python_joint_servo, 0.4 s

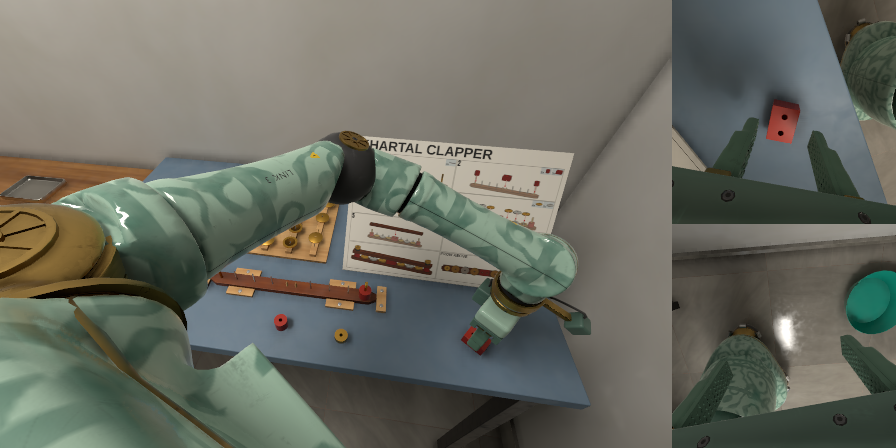R joints 34 -5 116 116 115 120 63, 47 -493 764, -1 0 -100, -72 -69 1, 110. L joints 83 11 -103 79 105 -87 2, 477 24 872, 1 1 -100, -100 8 -1, 51. Torso joints 364. Base. Head 43 46. Camera 116 55 1402, 51 48 -72, 68 -73 0
right.servo_j([0.591, -0.085, 2.030, 2.017, 2.013, 2.097, 1.105])
right.gripper.move(0.110)
left.servo_j([1.455, 0.189, -1.801, 1.381, 1.838, -1.514, 0.037])
left.gripper.move(0.051)
torso.move(0.364)
base.move(0.000, 0.000, 0.000)
head.move(0.752, 0.798)

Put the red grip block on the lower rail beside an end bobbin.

left.servo_j([1.398, 0.181, -1.807, 1.333, 1.772, -1.462, 0.006])
head.move(0.750, 0.798)
